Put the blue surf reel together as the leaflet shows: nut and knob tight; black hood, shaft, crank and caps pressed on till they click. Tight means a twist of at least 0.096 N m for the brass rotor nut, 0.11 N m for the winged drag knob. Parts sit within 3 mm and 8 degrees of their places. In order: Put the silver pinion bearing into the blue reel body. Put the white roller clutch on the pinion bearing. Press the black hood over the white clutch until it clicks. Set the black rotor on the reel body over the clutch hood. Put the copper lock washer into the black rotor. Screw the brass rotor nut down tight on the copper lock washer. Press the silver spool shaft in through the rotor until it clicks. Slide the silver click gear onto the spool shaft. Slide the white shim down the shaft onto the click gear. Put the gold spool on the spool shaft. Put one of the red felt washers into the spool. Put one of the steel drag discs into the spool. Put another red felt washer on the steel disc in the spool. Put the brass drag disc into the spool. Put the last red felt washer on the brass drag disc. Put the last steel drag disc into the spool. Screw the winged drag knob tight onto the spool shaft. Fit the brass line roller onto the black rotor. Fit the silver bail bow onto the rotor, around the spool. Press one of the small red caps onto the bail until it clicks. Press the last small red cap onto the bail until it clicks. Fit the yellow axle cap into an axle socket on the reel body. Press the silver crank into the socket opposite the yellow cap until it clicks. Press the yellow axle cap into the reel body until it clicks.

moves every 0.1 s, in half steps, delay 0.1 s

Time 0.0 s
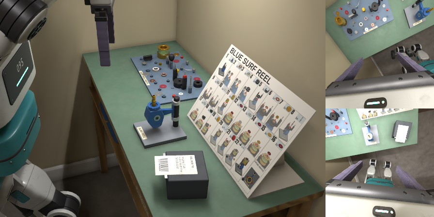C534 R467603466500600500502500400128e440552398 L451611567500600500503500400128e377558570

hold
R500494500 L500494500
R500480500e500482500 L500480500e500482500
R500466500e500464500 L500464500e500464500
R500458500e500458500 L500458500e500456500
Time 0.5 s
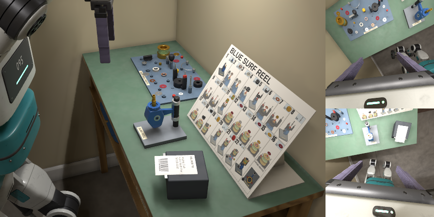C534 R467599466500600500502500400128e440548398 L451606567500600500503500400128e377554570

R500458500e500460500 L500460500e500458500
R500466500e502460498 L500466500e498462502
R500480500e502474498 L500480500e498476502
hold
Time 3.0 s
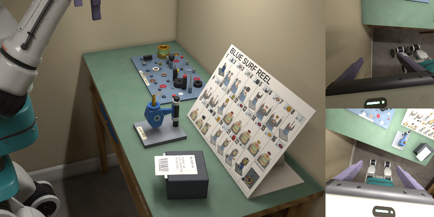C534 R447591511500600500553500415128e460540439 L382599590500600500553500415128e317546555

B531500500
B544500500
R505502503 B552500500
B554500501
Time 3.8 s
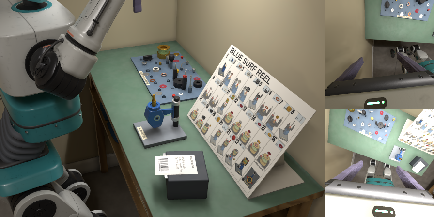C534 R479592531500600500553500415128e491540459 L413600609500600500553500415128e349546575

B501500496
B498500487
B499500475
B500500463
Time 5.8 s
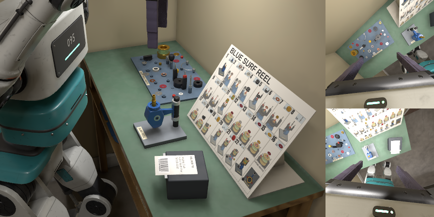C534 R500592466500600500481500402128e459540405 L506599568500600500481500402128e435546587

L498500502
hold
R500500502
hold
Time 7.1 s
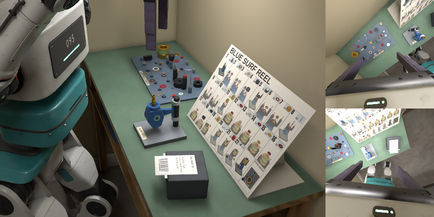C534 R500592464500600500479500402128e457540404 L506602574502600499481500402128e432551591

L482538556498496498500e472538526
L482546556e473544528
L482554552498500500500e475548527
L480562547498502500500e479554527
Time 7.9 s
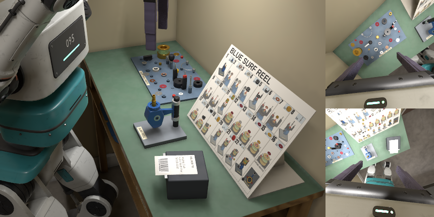C534 R500592464500600500479500402128e457540404 L499627594503600494479495402128e424575603

L503574504498518502500e511558516
L507568497500520502500e517554513
L512562489502520502500e520550510
L515556485502520502500e524546508
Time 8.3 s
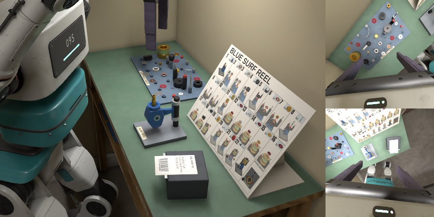C534 R500592464500600500479500402128e457540404 L500644594500600493466494406128e427587606

L519548484504520499500e525540505
L519540484504520499500e523530504
L519532484504520499500e523528504
L518526486506518499500e523522502
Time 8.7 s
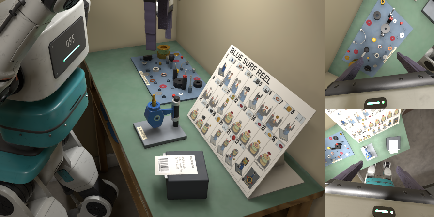C534 R500591464500600500479500402128e457540404 L504653591499600495453496412128e431593606

L516520489506514499500e519516502
L512516489504512499500e515512501
L511510492502508500500e511506502
L506504497502504500500e506502499
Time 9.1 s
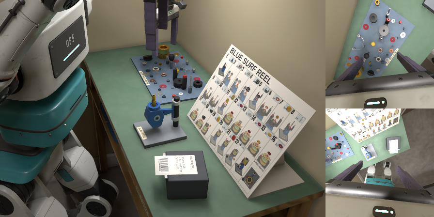C534 R500592464500600500479500402128e457540404 L508658588499600499443499418128e435597607

L502502500e500500500
Le498500500
hold
hold
R491500487500504500500 L500500500500500500460
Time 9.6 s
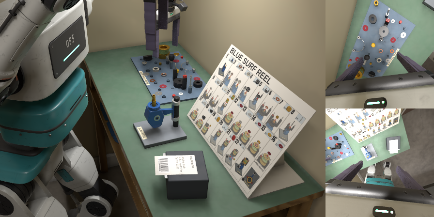C534 R500592464500600500479500402128e457540404 L508659588500600500441500419128e436598606

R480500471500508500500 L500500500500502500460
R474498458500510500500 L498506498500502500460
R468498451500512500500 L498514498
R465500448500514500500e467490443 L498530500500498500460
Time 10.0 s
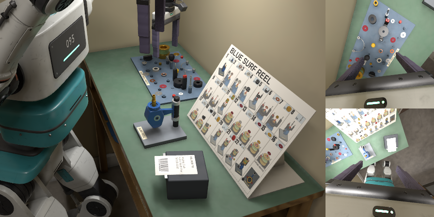C534 R496592458500600500474500404128e455539397 L508659588500600500441500420111e436598606

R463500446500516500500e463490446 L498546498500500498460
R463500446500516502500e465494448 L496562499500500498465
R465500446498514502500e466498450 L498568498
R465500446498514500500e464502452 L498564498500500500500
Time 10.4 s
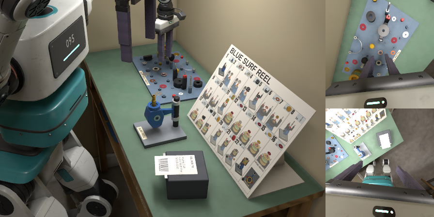C534 R487592445500600501461501408128e445537382 L508671588500600500441500419036e435597607

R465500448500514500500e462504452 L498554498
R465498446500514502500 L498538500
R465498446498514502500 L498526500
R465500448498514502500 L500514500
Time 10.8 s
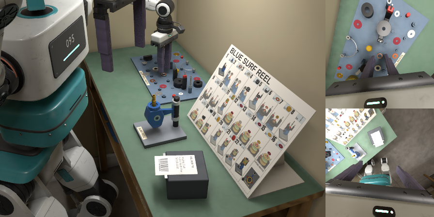C534 R479591433500600500451501413128e436539371 L507682588500600500441500419036e437597606

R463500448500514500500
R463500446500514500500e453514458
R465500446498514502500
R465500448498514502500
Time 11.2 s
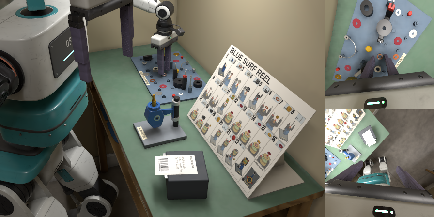C534 R472592422501600501443501418128e429541363 L507683587500600500441500419036e437597606

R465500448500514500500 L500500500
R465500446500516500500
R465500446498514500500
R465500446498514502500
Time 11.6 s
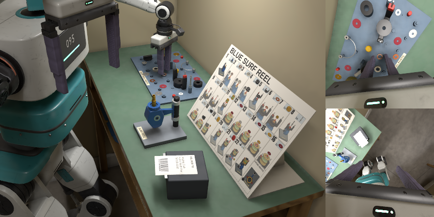C534 R463592409501600501433501426128e417549352 L507683587500600500441500419036e436597606

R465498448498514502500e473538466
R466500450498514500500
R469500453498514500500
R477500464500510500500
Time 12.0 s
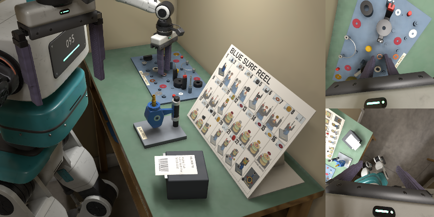C534 R455592397501600500425500434128e410557345 L507683587500600500441500419036e436597606

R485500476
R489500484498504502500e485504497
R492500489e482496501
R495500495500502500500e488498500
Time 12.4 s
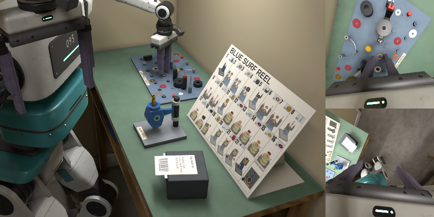C534 R452592392500600500422500437128e407560343 L507683587500600500441500419036e436597606

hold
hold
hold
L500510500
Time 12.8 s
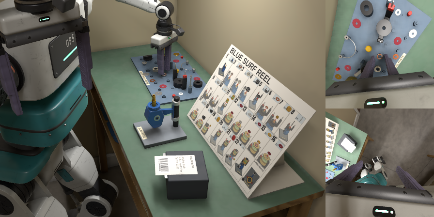C534 R452592392500600500422500438128e406560343 L507683587500600500441500419036e437597606

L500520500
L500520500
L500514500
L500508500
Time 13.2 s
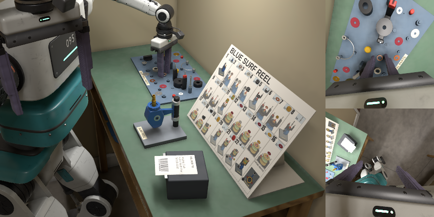C534 R452592392500600500422500438128e406560343 L507687587500600500441500419036e438597606

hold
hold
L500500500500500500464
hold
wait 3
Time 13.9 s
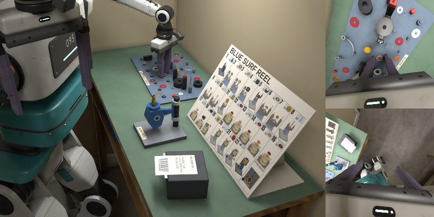C534 R452592392500600500422500438128e406560344 L507687587500600500441500419036e438597606

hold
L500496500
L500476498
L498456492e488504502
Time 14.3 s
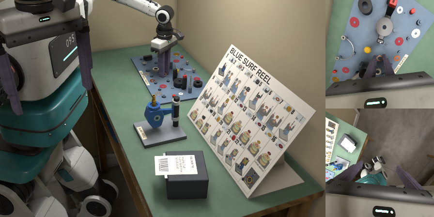C534 R452592392500600500422500438128e406560344 L507686587500600500441500419022e437597606

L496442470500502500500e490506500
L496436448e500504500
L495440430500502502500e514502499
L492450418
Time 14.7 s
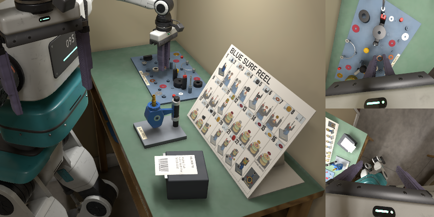C534 R451592392500600500422500438128e406560344 L506675581501600500440501420022e436598606

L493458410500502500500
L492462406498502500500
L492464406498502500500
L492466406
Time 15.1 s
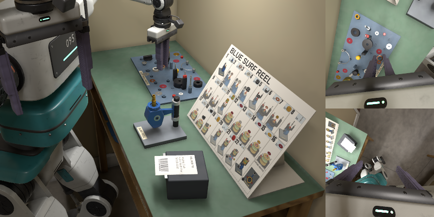C534 R451592392500600500422500438128e406560344 L504664559501600500439501421022e447598605

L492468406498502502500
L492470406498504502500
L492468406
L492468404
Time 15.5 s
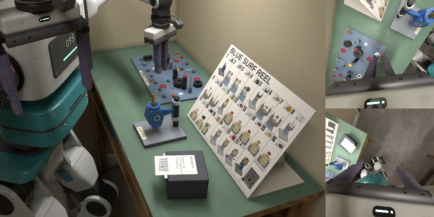C534 R452592392500600500422500438128e406560344 L502656538500600500437500422022e465597599

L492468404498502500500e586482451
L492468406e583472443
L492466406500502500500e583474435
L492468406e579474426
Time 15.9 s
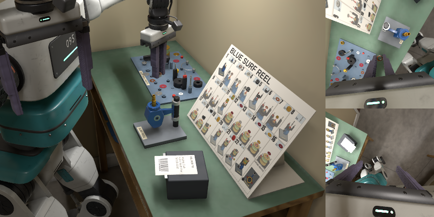C534 R451592392500600500422500438128e406560344 L500649516501600500437501423022e485592586

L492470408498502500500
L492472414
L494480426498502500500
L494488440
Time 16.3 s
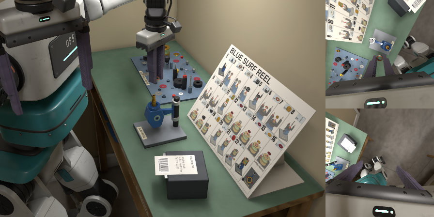C534 R452592392500600500422500438128e406560344 L499643499500600501436501423022e496587572

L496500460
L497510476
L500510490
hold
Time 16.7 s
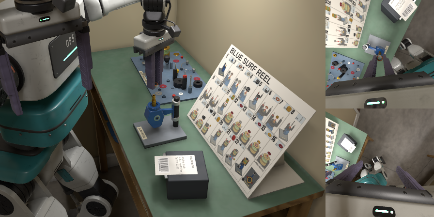C534 R451592392500600500422500438128e406560344 L498642489500600500435500424022e501586563

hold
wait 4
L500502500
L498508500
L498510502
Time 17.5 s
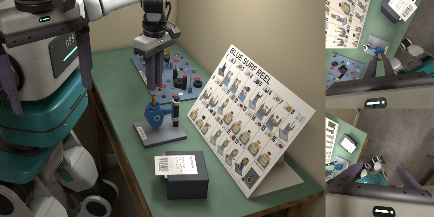C534 R451592392500600500422500438128e406560344 L498643488500600500435500424022e501587563

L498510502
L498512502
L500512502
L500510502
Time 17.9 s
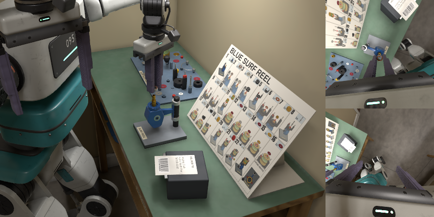C534 R451592392500600500422500438128e406560344 L497646489500600500435500424022e501588564

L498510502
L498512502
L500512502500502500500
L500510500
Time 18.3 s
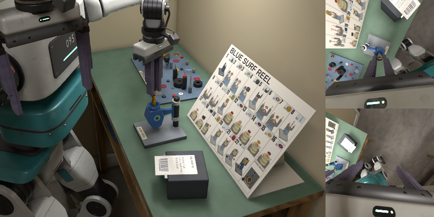C534 R451592392500600500422500438128e406560344 L497648489500600500435500424022e501589564

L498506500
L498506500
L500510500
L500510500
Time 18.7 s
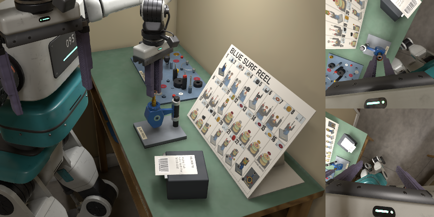C534 R451592392500600500422500438128e406560344 L497650490500600500434500424022e501590564

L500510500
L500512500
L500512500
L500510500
